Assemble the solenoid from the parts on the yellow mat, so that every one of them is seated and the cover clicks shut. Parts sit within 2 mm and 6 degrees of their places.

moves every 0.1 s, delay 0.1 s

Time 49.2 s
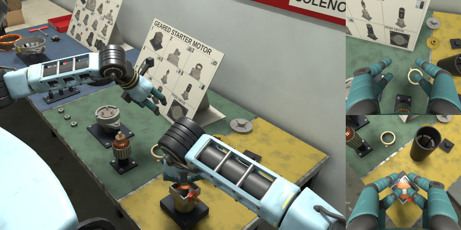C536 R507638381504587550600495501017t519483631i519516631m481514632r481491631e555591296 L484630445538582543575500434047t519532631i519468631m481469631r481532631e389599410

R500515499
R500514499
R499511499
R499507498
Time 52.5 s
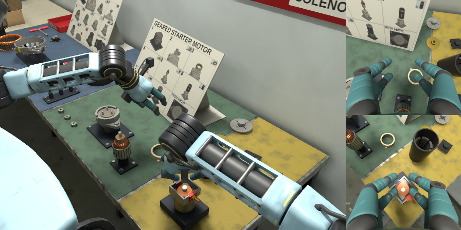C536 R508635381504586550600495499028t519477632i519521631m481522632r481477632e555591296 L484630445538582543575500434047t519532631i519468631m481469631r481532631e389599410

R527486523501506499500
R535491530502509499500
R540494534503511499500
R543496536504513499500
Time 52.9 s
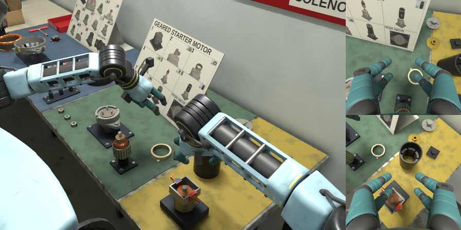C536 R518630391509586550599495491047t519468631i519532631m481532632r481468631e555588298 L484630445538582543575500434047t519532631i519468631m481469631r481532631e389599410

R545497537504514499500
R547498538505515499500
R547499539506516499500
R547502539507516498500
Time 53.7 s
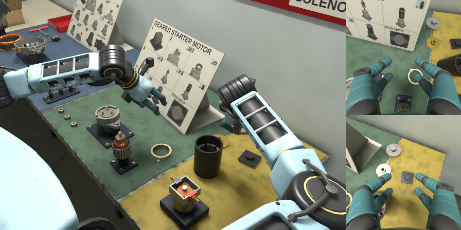C536 R552633419529580553589497455048t519468631i519532631m481532631r481468631e548589313 L484630445538582543575500434047t519532631i519468631m481469631r481532631e389599410

R522532517506509499500
R513534509505507499500
R506533503504505498500
R501529500503503499500
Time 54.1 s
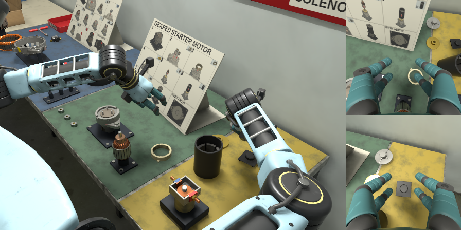C536 R560644426535577554584500445048t519468631i519532631m481532631r481468631e542593319 L484630445538582543575500434047t519532631i519468631m481469631r481532631e388599410

R499524499502502499500
R500517498
R499511498
R499506499
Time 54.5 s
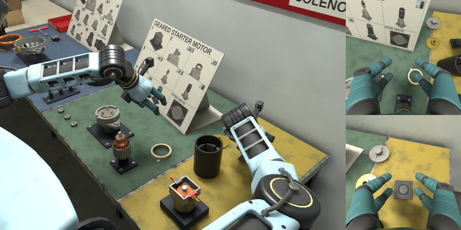C536 R561652426537575554582500443048t519468631i519532631m481532631r481468631e540598320 L484630445538582543575500434047t519532631i519468631m481469631r481532631e388599410

R499504499
hold
hold
hold
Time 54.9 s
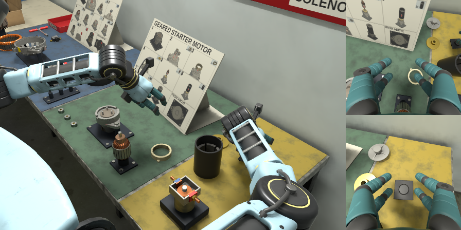C536 R560654426537575554582500443048t519468631i519532631m481532631r481468631e540598320 L484630445538582543575500434047t519532631i519468631m481469631r481532631e388599410

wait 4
R501504499
R501509500
R502511500
R502510501
R501509501500500500500
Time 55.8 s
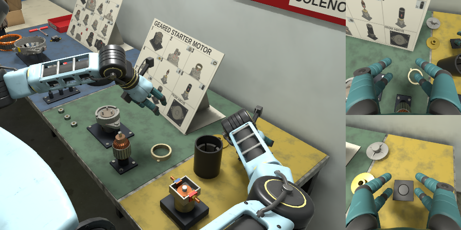C536 R561657426537575554582500443048t519468631i519532631m481532631r481468631e538600321 L484630445538582543575500434047t519532631i519468631m481469631r481532631e388599410

R500508500
R501507500
R501506500
hold
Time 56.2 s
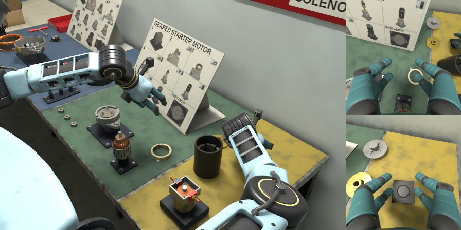C536 R561660427537575554582500443048t519468631i519532631m481532631r481468631e536601322 L484630445538582543575500434047t519532631i519468631m481469631r481532631e388599410

hold
hold
Rm500492500r500508500
Rm500490501r500510501
Rm500483496r500517496
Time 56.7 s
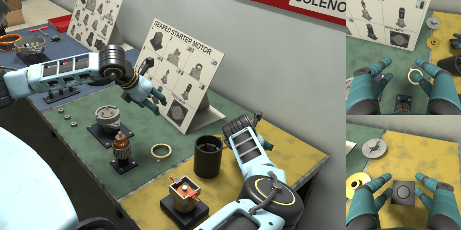C536 R562661427537575554582500443048t519468631i519532631m481531632r481469631e536601323 L484630445538582543575500434047t519532631i519468631m481469631r481532631e388599410

Rm500483496r500517496
Rm500483495r500517495
R499499498m500483494r500517494
hold
hold
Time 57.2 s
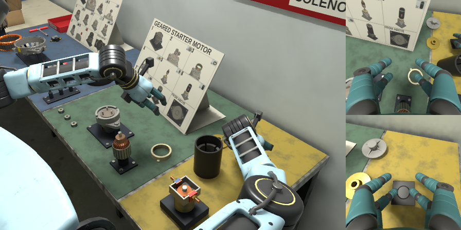C536 R562661427537575554582500443048t519468631i519532631m481520631r481480631e536601323 L484630445538582543575500434047t519532631i519468631m481469631r481532631e388599410

hold
R500491498
R500483499
R499474499
R499472498
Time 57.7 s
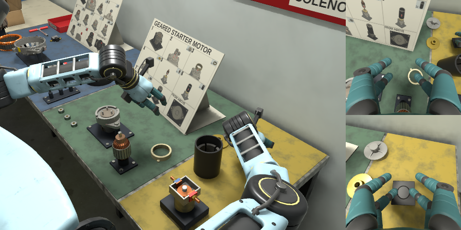C536 R562658427537575554582500443048t519468631i519532631m481520631r481480631e537600322 L484630445538582543575499434047t519532631i519468631m481469631r481532631e388599410

R499479498
hold
R500496499
hold
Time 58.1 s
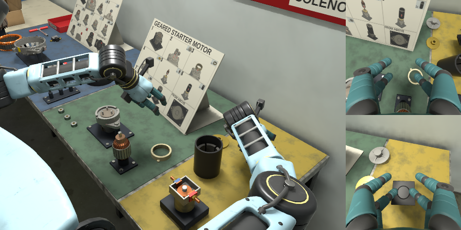C536 R562651427537575554582500443048t519468631i519532631m481520631r481480631e539597321 L484630445538582543575500434047t519532631i519468631m481469631r481532631e388599410

hold
R499486499498497501500
R498473499497493501500
R495462495495489501500
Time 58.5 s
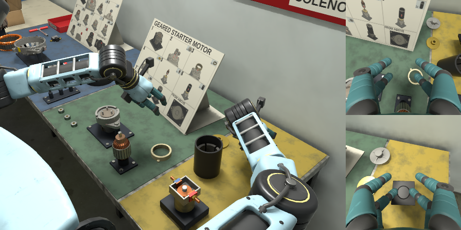C536 R562649428536576554583500445048t519468631i519532631m481520631r481480631e539596321 L484631445538582543575500434047t519532631i519468631m481469631r481532631e388599410

R491459490494485501500
R480461480493480502500
R471466471493475503500
R463475462493471503500
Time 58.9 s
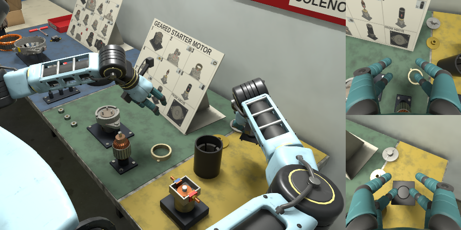C536 R557635423524581554593497463048t519468631i519532631m481520631r481480631e544590317 L484631445538582543575499434047t519532631i519468631m481469631r481532631e388599410

R459483457494468503500
R456490454495466503500
R455494454497464504500
R455497453500464504500
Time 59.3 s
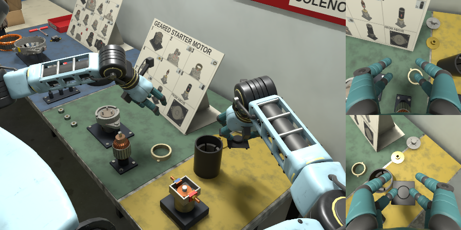C536 R541629408500584554600498502048t519468631i519532631m481520631r481480631e553588304 L484630445538582543575499434047t519532631i519468631m481469631r481532631e388599410

R456498453502466504500
R458499454503469504500
R460500457504472504500
R463502460505476504500
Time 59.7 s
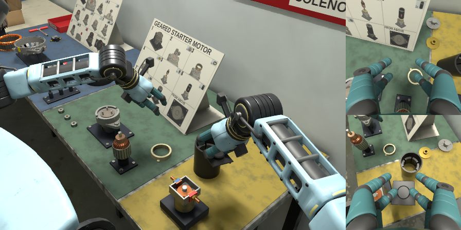C536 R525628391475582551591501542048t519468631i519532631m481520631r481480631e557590290 L484630445538582543575499434047t519532631i519468631m481469631r481532631e388599410

R467503464505480504500
R472505468504484503500
R476508473504488502500
R483512481503492502500
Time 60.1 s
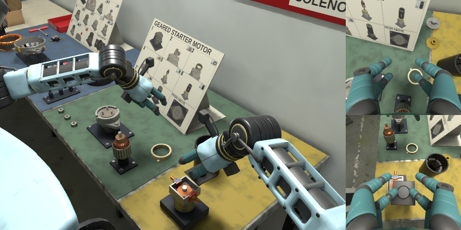C536 R514629379461578549578500562048t519468631i519532631m481520631r481480631e558592280 L484630445538582543575500434047t519532631i519468631m481469631r481532631e389599410

R490516489502494502500
R495515495
R498511497
R499507498
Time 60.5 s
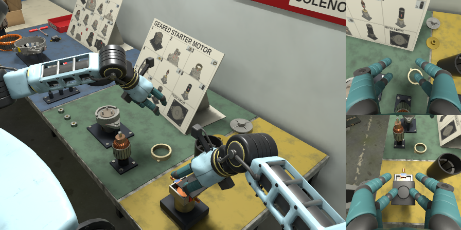C536 R510634375456576548574500567048t519468631i519532631m481520631r481480631e558594275 L484630445538582543575500434047t519532631i519468631m481469631r481532631e389599410

R499504499
hold
hold
hold
hold
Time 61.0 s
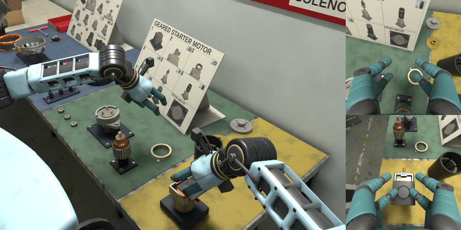C536 R510636375456576548574500567048t519468631i519532631m481520631r481480631e558595275 L484630445538582543575500434047t519532631i519468631m481469631r481532631e389599410

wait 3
R495501505500500499500
R491502510500501499500
R488502512
R489502510e499501515
R492502506
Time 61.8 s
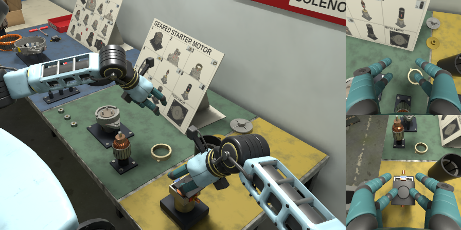C536 R508637378457576548574500567048t519468631i519532631m481520631r481480631e557596279 L484630445538582543575500434047t519532631i519468631m481469631r481532631e389599410

R496502503
R498502501
hold
R499502499
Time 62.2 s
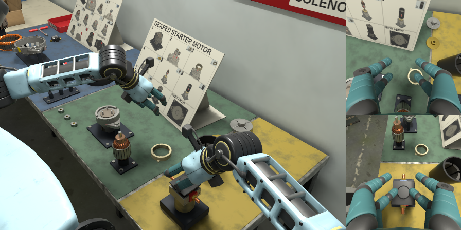C536 R506638380457576548574500567048t519468631i519532631m481520631r481480631e557596281 L484630445538582543575500434047t519532631i519468631m481469631r481532631e389599410

hold
R499502499
R500502499
R500503499
